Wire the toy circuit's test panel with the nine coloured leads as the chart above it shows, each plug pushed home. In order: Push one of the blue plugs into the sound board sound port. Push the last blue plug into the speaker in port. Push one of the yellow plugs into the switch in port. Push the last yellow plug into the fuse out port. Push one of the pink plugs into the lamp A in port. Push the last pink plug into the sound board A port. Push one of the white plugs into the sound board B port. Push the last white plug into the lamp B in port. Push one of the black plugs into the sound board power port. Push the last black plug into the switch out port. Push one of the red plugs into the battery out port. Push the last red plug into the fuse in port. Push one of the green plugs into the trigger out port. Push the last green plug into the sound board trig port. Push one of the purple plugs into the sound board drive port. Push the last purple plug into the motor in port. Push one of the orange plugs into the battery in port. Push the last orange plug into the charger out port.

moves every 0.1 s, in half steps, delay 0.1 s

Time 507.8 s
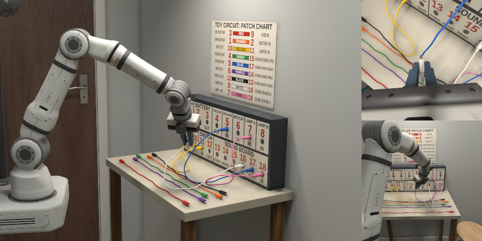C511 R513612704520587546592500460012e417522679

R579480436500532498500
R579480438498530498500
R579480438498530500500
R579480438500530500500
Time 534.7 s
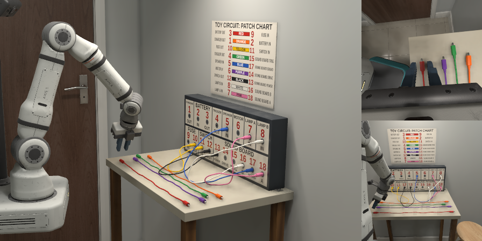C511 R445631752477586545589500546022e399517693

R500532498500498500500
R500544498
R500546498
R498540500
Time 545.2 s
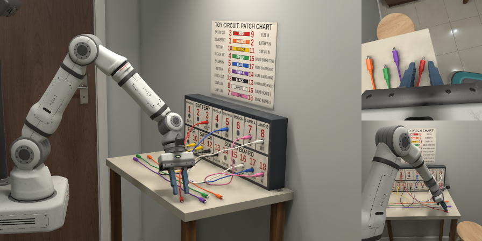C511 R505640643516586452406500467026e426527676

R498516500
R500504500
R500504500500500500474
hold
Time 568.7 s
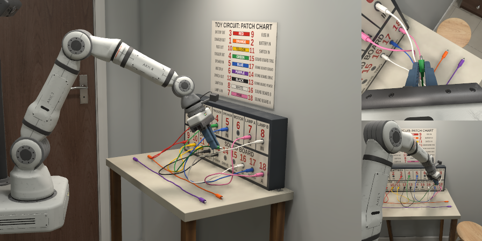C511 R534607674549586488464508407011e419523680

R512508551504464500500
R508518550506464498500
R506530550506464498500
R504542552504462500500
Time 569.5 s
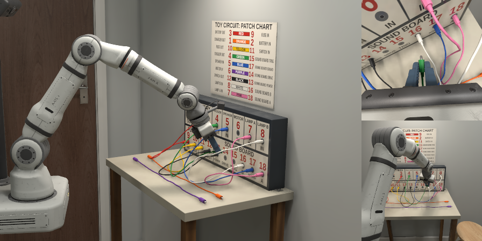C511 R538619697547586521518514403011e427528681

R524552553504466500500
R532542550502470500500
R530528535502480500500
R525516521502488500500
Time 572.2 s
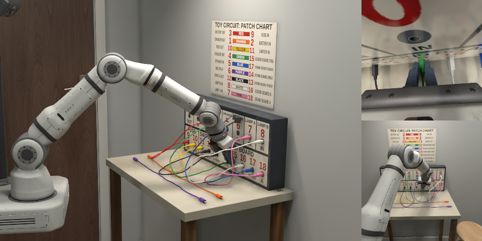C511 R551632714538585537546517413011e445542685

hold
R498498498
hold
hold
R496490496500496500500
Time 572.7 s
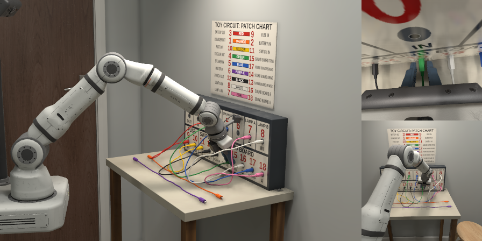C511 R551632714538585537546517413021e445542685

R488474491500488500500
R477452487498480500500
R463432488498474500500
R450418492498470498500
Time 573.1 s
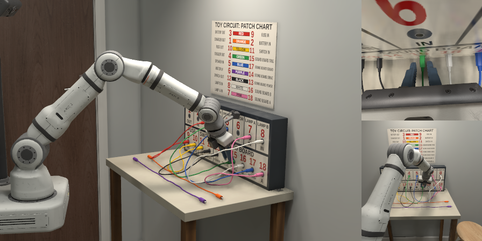C511 R548627712535585539553516417021e443540684

R444412497498468498500
R438414507496466498500
R431422515496466498500
R423436524498464498500
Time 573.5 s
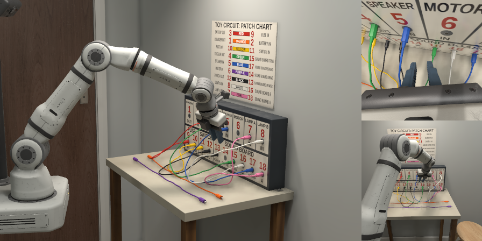C511 R536608711527585545572513431021e432531682

R414454534498462498500
R408476542498462498500
R406494548498462498500
R405510552498462498500
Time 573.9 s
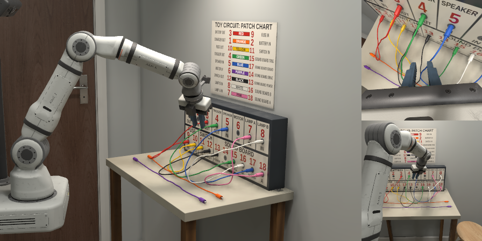C511 R518598718516586549588510453021e420523683

R407524552498464498500
R409530552500466498500
R413532554500466498500
R415534556500466498500
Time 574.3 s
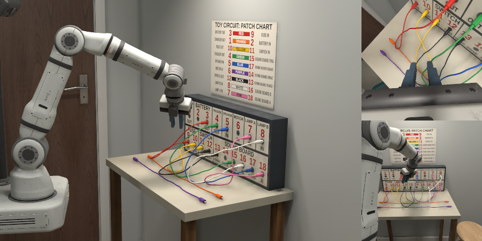C511 R498602729505586550597507478021e410519685

R415536556500464498500
R417536556500464496500
R421540556500464496500
R423542558500464496500
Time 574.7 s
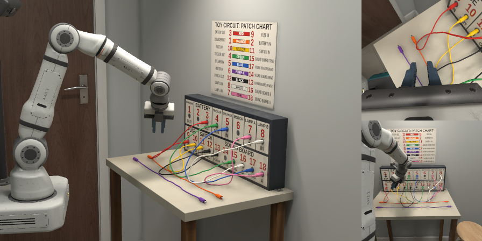C511 R480610742494586550600505505021e404518689

R427546561500462496500
R433552555502464498500
R444558547502466498500
R458554534502472498500
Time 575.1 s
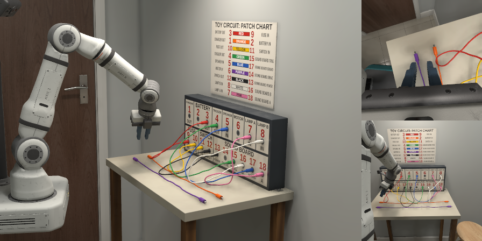C511 R464621755483587547595502532021e405518694

R477544519502480498500
R492528506500490498500
hold
R498502500500500500500
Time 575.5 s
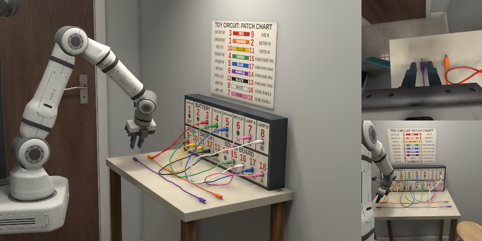C511 R458630760477587544589500546021e409521699

R500500500
hold
R500506500
R500522498
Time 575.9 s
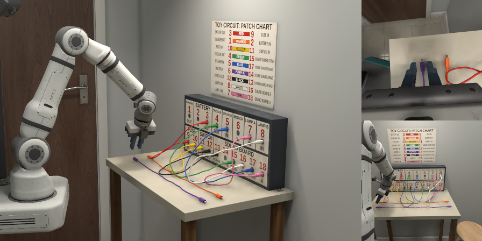C511 R458631760477587544589500546021e409521699

R502540498500498500500
R502550498
R500546498
R498534498
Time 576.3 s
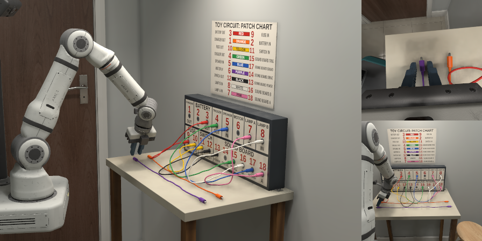C511 R458638759476587544588500547021e414523701

R500522500
hold
hold
hold
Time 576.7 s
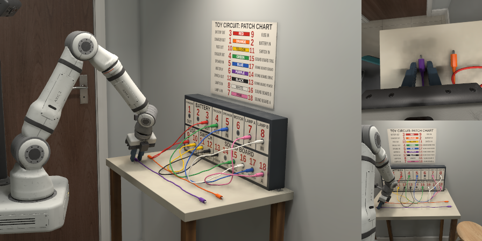C511 R458643759477587544588500547021e417525703

R500502500500500500479
hold
R500500500
hold
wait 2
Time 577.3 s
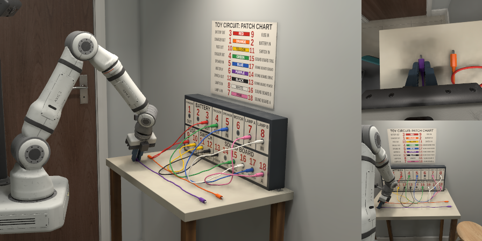C511 R459643759477587544588500547011e417525703

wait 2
R498484498500506504500
R498464496498514506500
R497438486496520508500
R495418478496526510500
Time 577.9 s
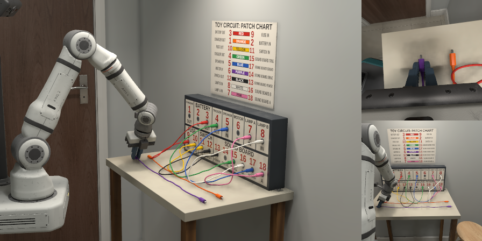C511 R458640759477586545590502543011e414523701

R494406468496530510500
R492404462498528510500
R490406459497526512500
R490408455497526512500
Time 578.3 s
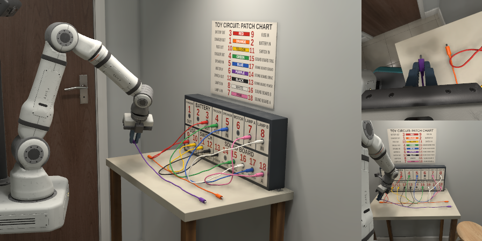C511 R457620752480586547597510523011e400517692

R496410452497528512500
R506412448499530512500
R527422443499532512500
R545434440501534514500
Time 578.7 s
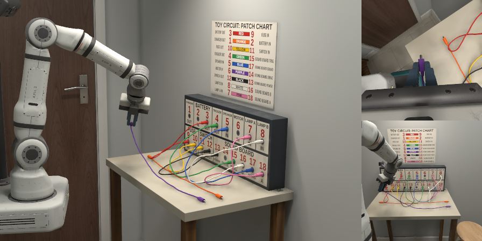C511 R456601742484585550598518501011e386513684

R563452441501534514500
R575468441501534514500
R585480446503532512500
R591490448504530510500
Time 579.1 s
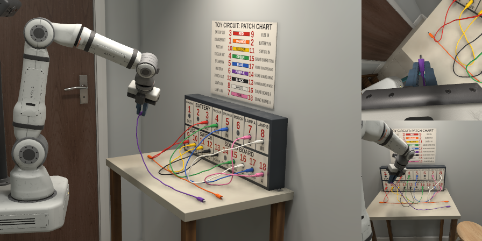C511 R468589728488583555593529477011e388514682

R592498452504528510500
R594504454504528508500
R594510456504528508500
R594514458506528508500
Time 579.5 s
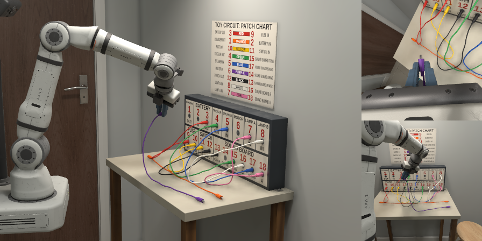C511 R489588717494580559583537458011e403517680

R596520462506526508500
R596526464506526506500
R593532470506528506500
R589540476506528506500
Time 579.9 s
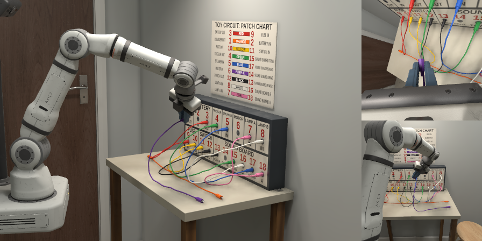C511 R509592709501578563571544445011e419523677

R581554490508526506500
R568568503508524504500
R545580522504518502500
R522586539502514502500
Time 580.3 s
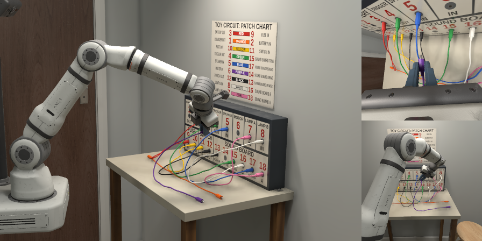C511 R527603706509575566556551435011e433532675

R514590549504512502500
R514586553504512502500
R524576553504516502500
R532562550506518502500
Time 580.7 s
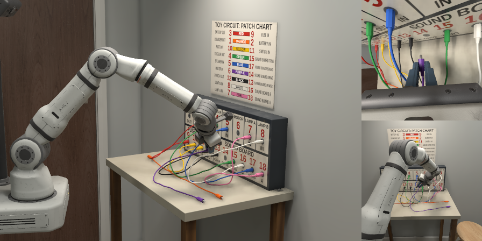C511 R532622715514573567549554431011e441538678

R534540536506516502500
R529518523504512502500
R516504511502508500500
hold
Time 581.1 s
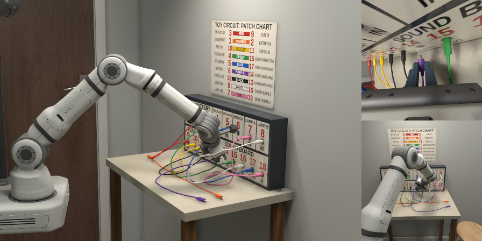C511 R539632723520571568539557428011e447544682

hold
hold
hold
R506500504
R512500509
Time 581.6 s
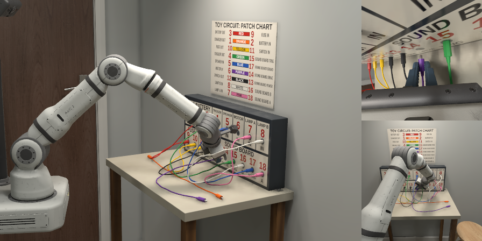C511 R539632724521571567538557428011e447544682

R516500511
R514498509
R514498507
R516500509
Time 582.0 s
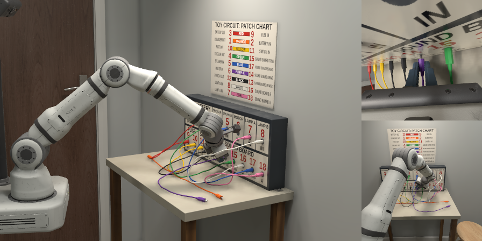C511 R542632726521571567538557428011e449546683

R518500511
R518500511
R516500509
hold
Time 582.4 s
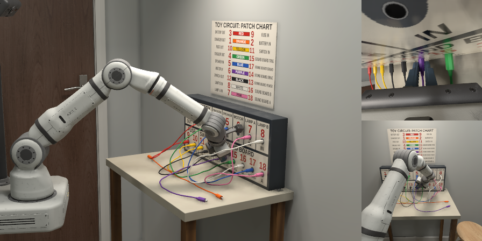C511 R544632727520571567538557428011e450548683

hold
R504500504
R498500500
hold
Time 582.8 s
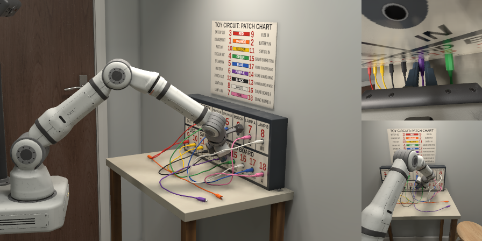C511 R544632727520571567538557428011e450547683

hold
R498500500500500500511
hold
hold
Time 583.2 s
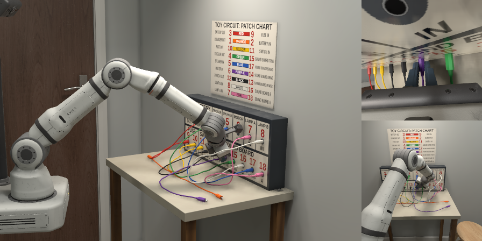C511 R544632727521571567538557428015e450547683

hold
R498496498
R497486488
R495470476498502500500
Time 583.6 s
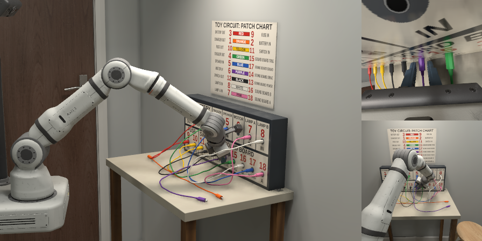C511 R543632726521571567538557428022e449547683

R496450464496506500500
R496432458496510498500
R504418456494514496500
R510412456490518496500
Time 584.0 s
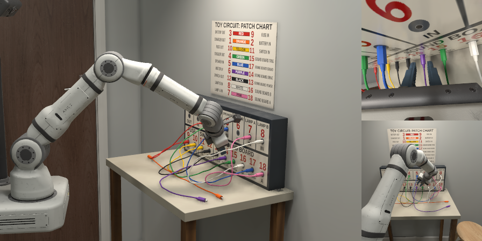C511 R543620718526572564535555424022e444541680

R512412459488522497500
R510418456488524497500
R503434446486528495500
R493454434484530495500
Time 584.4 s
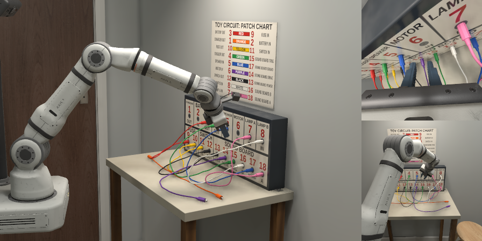C511 R545602708538576553522547415022e435533679

R484474423484532497500
R476494417482532499500
R470510415482532499500
R466522412484530501500
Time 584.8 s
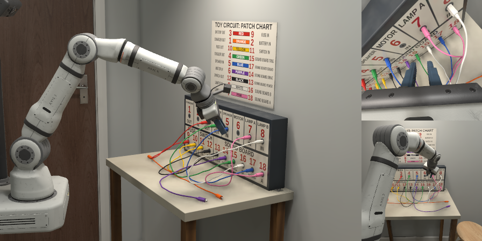C511 R541597691550581532502536407022e424526677

R464530412484530501500
R464534412484530503500
R462536416484530503500
R462540416484532505500
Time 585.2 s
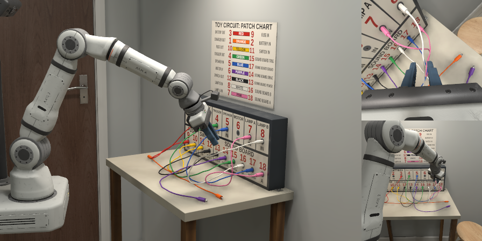C511 R533604672553584511480525405022e416522675

R462546418484532505500
R464550422484532507500
R465556426484532507500
R467560430484532509500
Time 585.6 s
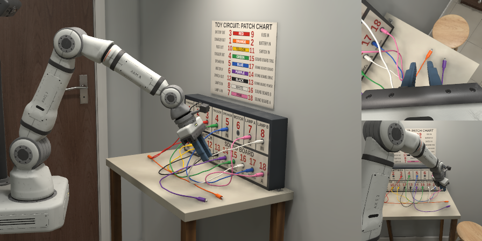C511 R525614655550586489457514411022e414521674

R473562443486530509500
R478562455488526507500
R487550473490520506500
R493536488494512506500
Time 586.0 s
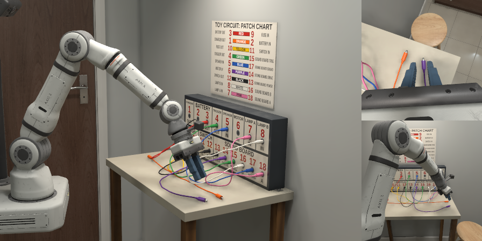C511 R520627643541587471439503421022e419524672

R498520498
hold
R498500500500502500500
hold
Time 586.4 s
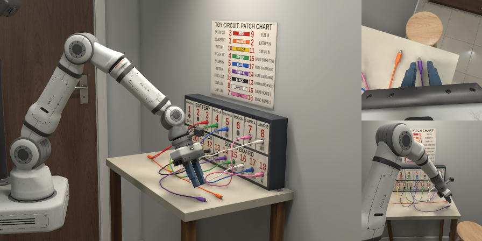C511 R519631643538587468436500423022e423525672

R500498500500500500500
hold
hold
R504516500500498500500
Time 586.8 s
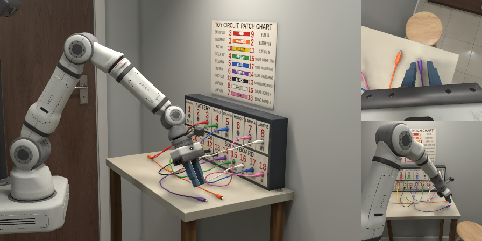C511 R519631643538587468436500423022e423525672

R508534502500494500500
R508548502500494500500
R506548502500496500500
R504542502
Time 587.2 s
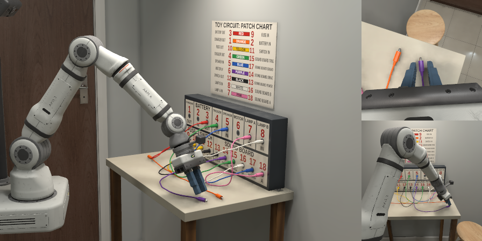C511 R521638643539587469438500421022e426528672

R502530502500498500500
R500514502
R498504500
hold
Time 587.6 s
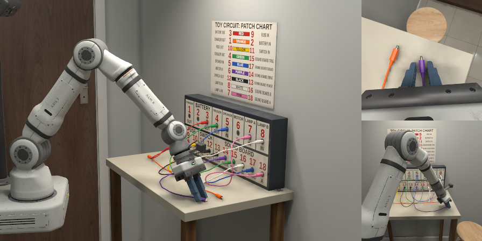C511 R521643643540587470439500421022e430530671

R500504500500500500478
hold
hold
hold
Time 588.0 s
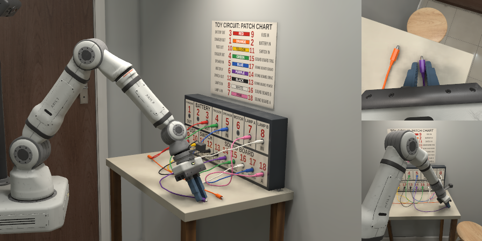C511 R521643644540586470439500421012e430530671

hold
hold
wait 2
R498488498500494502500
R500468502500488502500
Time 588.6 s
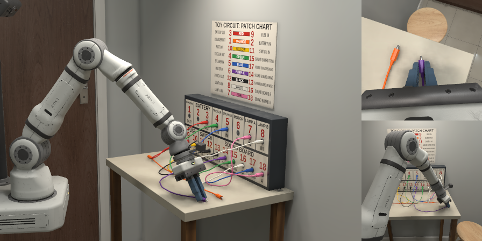C511 R521643643540587470440500420011e430530671

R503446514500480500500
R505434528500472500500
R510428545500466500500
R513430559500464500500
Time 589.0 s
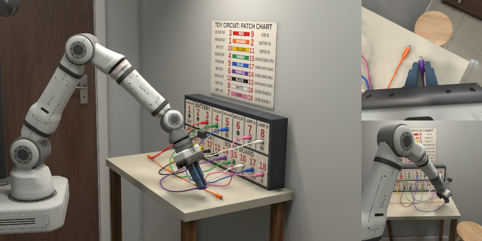C511 R522631648544587477454500411013e423526672

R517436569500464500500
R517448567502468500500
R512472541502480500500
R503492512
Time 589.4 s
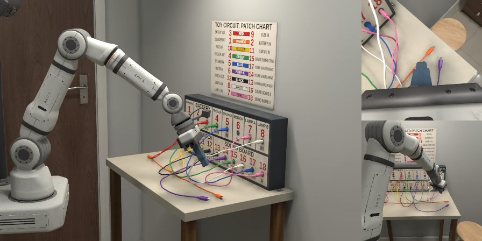C511 R525619661549587489477500403000e417522675

hold
R500500500500500500521
R500498496500504500500
R499498488500510500500
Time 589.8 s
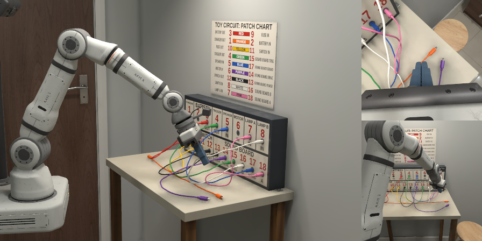C511 R525618662549587489478500402005e416522676

R495506472500516500500
R492522456500518500500
R491540444500520500500
R489550441500520500500
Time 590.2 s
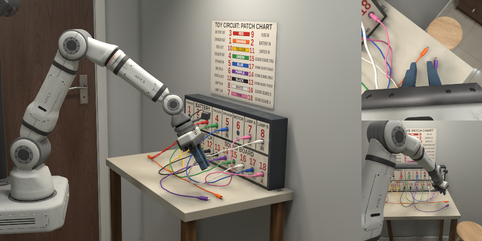C511 R524621654547587484467500406021e417523674

R492546456500516500500
R495534472498512500500
R497520488498508500500
hold
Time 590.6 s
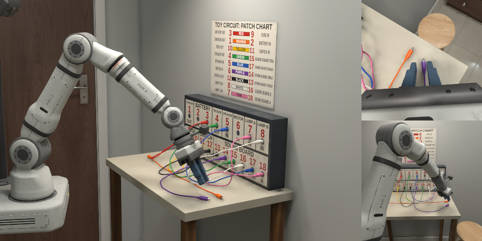C511 R523630646545587478457500410021e422525671

hold
R500498500
R500500500
R500514498
R498530498
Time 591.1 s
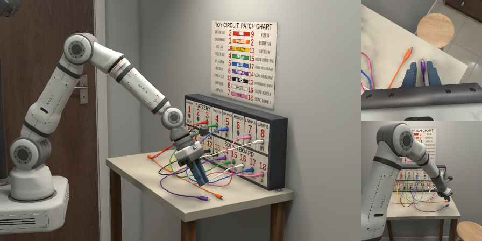C511 R523631646545587478456500410021e423525671

R500544498
R498548500
R500542500
R500530500
